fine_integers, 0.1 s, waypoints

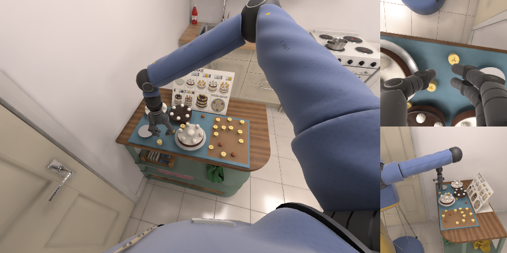R 667 77 928, 0 -1 -100, 30 96 -1, 28, tips 0 -26 176, 15 24 178, -15 25 178. Base. Head -8 51. Camera 134 -14 1634, 62 -9 -78, -14 -99 0
66696,7707,92804,4682,30999,-216,2791,0,-2610,17638,1517,2409,17777,-1517,2453,17784,0,0,0,-1384,8914

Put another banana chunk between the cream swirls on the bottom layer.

66206,9647,91003,3086,31205,-65,2768,0,-2558,17633,1517,2355,17765,-1517,2423,17777,28,-92,0,-1323,8910
